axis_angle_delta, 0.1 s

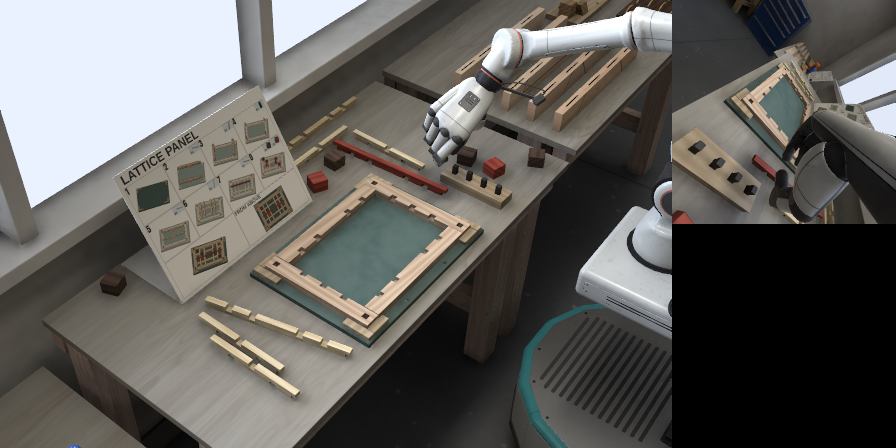R 553 184 79, 32 1 -95, 1 100 1, 7, tips 25 45 154, 25 86 156, 9 61 104, -14 57 93, -30 55 84. Base. Camera -255 1600 1318, 47 -58 -67, -78 -62 0

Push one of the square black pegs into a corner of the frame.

position: 0.1 -1.2 -0.2; rotation: -0.13 -0.99 0.00 2.1; gripper: 0.9; thumb: 0.0 0.0 0.1; index: 0.0 0.2 0.1; middle: 0.0 0.0 0.1; ring: 0.0 0.0 0.1; little: 0.0 0.0 0.2
base: 0.0 0.0 0.0
